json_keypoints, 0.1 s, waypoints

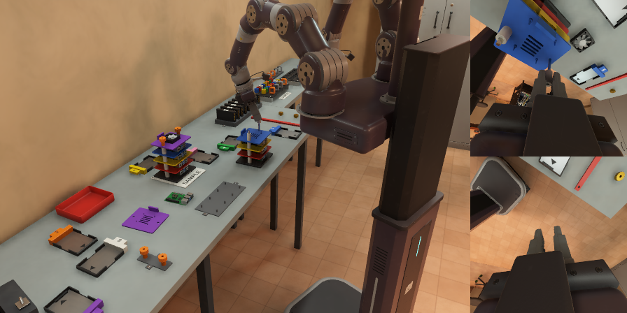R 391 -294 1067, 0 0 -100, 87 -50 0, 21. L 472 32 1018, -22 -27 -94, 78 -63 0, 13. Base. Camera -554 1022 1604, 67 -57 -47, -66 -75 -4
{"right": {"points": [390.9, -294.1, 1187.1, 373.3, -283.8, 1067.1, 408.7, -304.0, 1067.1]}, "left": {"points": [498.1, 63.9, 1130.4, 485.3, 21.2, 1017.7, 459.3, 42.1, 1017.7]}, "base": [0.0, 0.0, 0.000]}

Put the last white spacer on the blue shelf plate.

{"right": {"points": [391.0, -293.8, 1187.1, 373.4, -283.5, 1067.1, 408.8, -303.8, 1067.1]}, "left": {"points": [498.2, 62.4, 1123.3, 479.5, 24.8, 1010.4, 463.8, 37.3, 1010.6]}, "base": [-0.1, 0.0, -0.001]}
